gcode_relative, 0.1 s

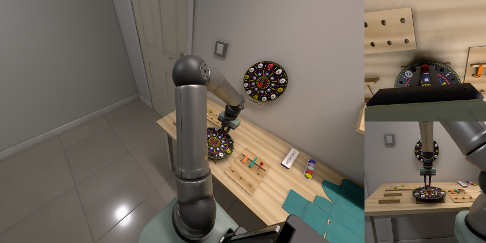R 214 -432 60, 1 0 -100, -100 -2 -1, 20. Base. Camera -7 97 672, 53 -46 -72, -66 -76 0

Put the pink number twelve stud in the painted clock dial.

G91 G1 X0.0 Y0.0 Z-3.5 A0.0 B0.0 C0.0 S0.3
